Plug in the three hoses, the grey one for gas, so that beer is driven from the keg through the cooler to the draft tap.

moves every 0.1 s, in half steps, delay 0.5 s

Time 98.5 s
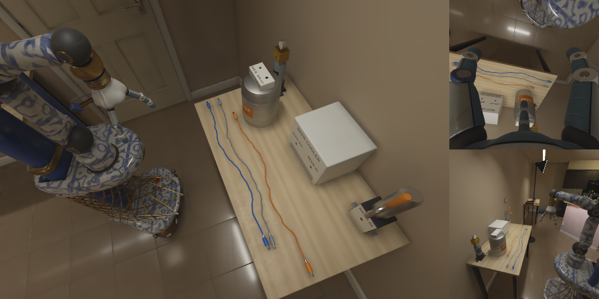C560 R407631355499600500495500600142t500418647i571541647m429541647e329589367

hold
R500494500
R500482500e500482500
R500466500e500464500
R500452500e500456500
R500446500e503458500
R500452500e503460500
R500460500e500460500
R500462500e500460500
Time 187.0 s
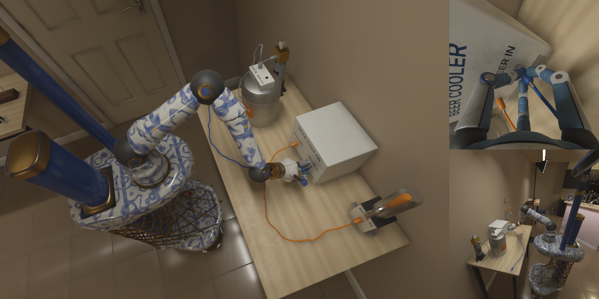C560 R555713338576560525443580481011t500489645i514505645m486506645e473614363

Rm522491487
hold
R505502503500500497500t500504498i483494491m517494491
R504502502502500493500t500501499i494498497m506498497
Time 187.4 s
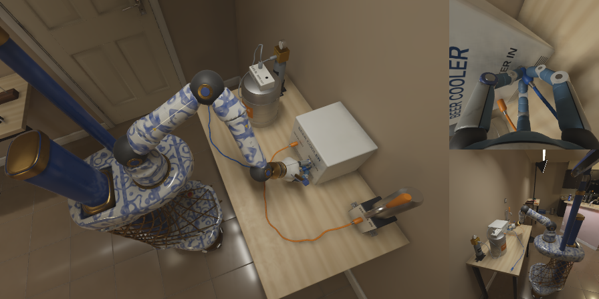C560 R556713339576560525443580481011t500489645i514505645m486506645e473614364

R500502500504500486500t500499500i501500500m499500500
R495506497509500476500t500499500i501500500m499500500
R488510495511500467500t500498500i501501500m499500500
R482514492511500461500t500497500i501501500m499501500
R478514490512502460500t500497500i501502500
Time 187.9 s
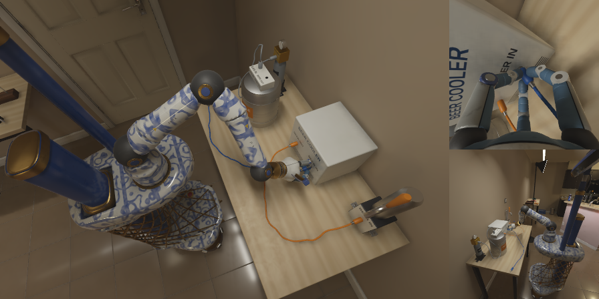C560 R556713339577559525444581482012t500489644i514505645m486506645e474615364

R479514492512502460500m499502499
R482514492512502463500i499500500
R488508495509500476500m501500500
Rt500499500i499500500
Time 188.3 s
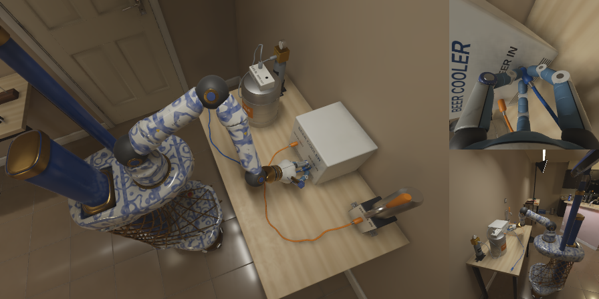C560 R555714338588539529463592487016t500487645i516506645m483507646e478623362

Rt500496501i501502501m500501501
Ri502503501m499502501
Rt500499501i499502501m501501501
Rt500502501i497500501m503499501
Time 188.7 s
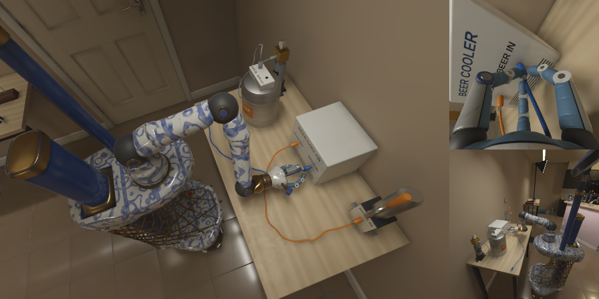C560 R551716337594516530485599495019t500485645i516507645m483508645e483636358

R500500500
Rt500503500i496498500m504498500
Rt500504500i496497500m505498500
Rt500504500i496497500m505498500
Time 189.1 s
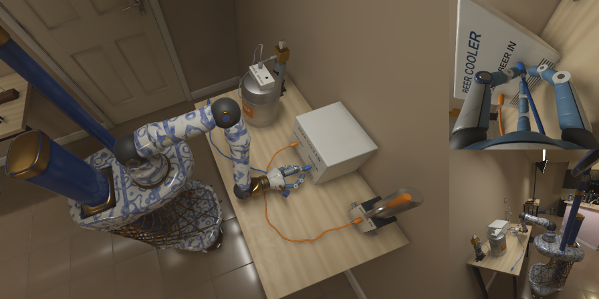C560 R551716337594514531487599496022t500481646i517509646m483509646e483636358

Rt500504501i496498500m504498500
Rt500504501i495498500m505497500
Rt500499500i495498500m500499500
Ri496497500
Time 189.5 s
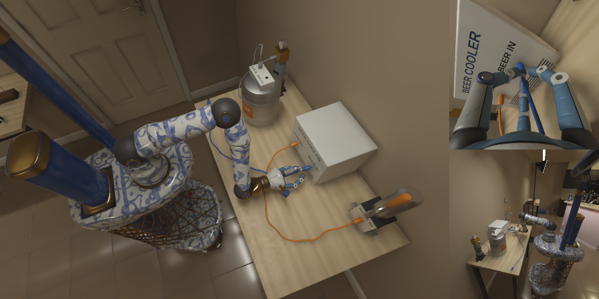C560 R551716337594514531487599496013t500485646i513507647m487507647e483636358

Rt500503499i499499499m503498498
Rt500508497i495497496m509495495
Rt500511496i491495494m513493493
hold
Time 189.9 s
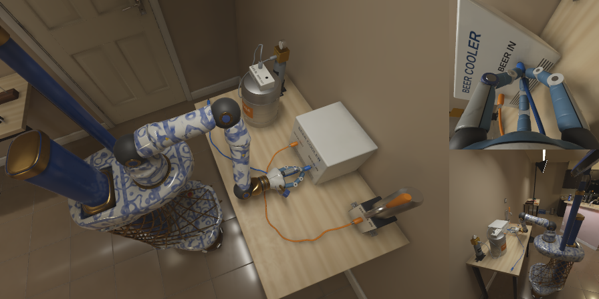C560 R551716337594514531487599496007t500488648i508505647m490507648e483636358

hold
hold
R504500499
R510498499
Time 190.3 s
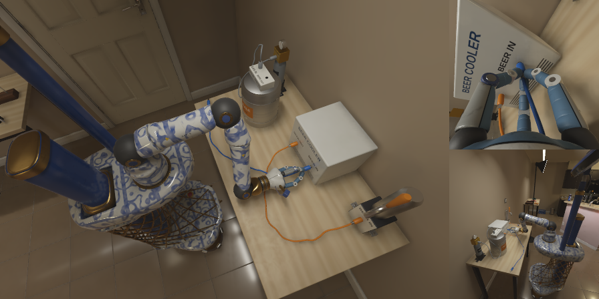C560 R551716337594514531487599496004t500489647i507504646m490506647e483636358

R515498502t500509496i490494494m512492493
R522498507t500510495i489493493m514491492
R528498510t500511495i488492492m515490491
R533500513i487491492m516489491
R537500515t500510495
R540500515
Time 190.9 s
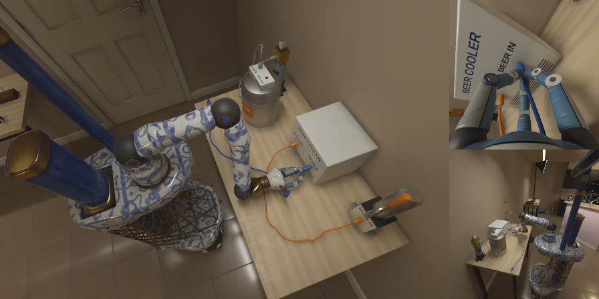C560 R552715337594514531487599496004t500490646i507505646m490507647e483636357

hold
hold
R518502508
R504502504
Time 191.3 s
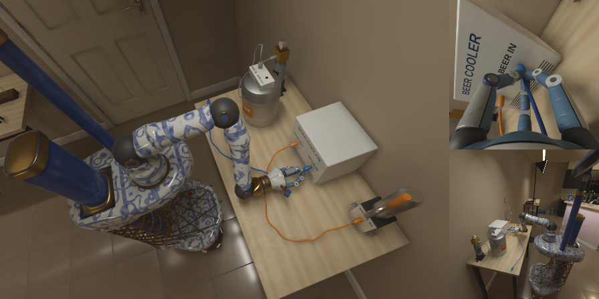C560 R552715337594514530487599496004t500492645i506506646m490509647e483636358

R494502500
R489500496
R490500495i487492491m515489490
hold
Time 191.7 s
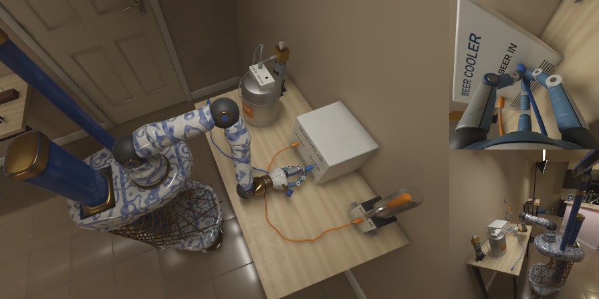C560 R554715337594514530487599496004t500491645i507506646m491509647e483636358

hold
hold
R503498500
R510498502
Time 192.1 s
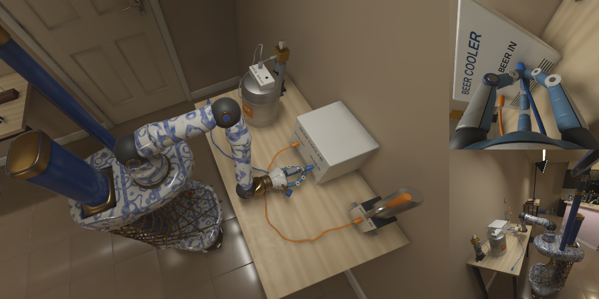C560 R553715337594514531487599496003t500490646i507504647m491507648e483636358

R515498505t500509495i489493493m514491491
R521500508t500510495i488493492m515490490
R526500512t500511495i487492492m516489490e500498497
R530498513t500510495
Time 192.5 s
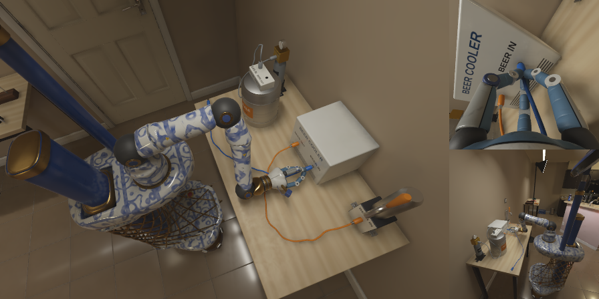C560 R553715337594514531487599496003t500490646i507504646m491507648e483637358

R535498515m515488490
R537500518
hold
hold
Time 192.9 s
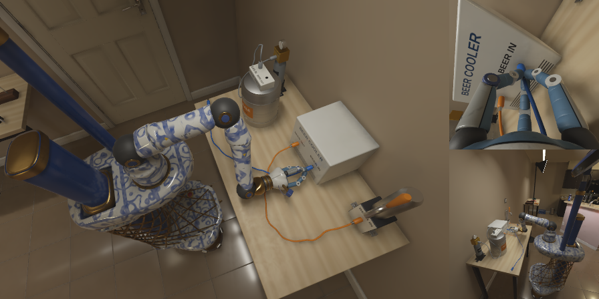C560 R554715337594514530487599496003t500491645i507505646m491509647e483636358

R539502517
R540502518
R541502520
R543502521
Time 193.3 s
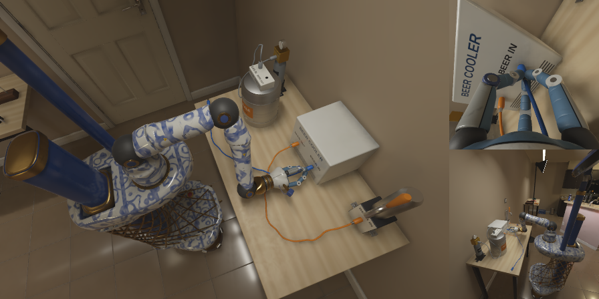C560 R555715337594514530486599495004t500492645i506506646m491510647e483636357

R545502521
Rt500507497i489491493m514487492
Rt500503500i494494497m508490496
R543502521
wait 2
R544500520
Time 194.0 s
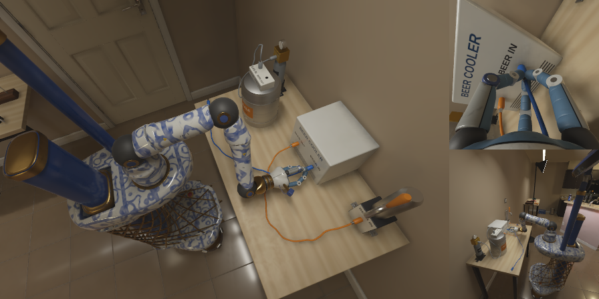C560 R555715337594514530486599495004t500492644i507507646m491510647e483636358

hold
R543500518
R537500515
hold
R537500515
hold
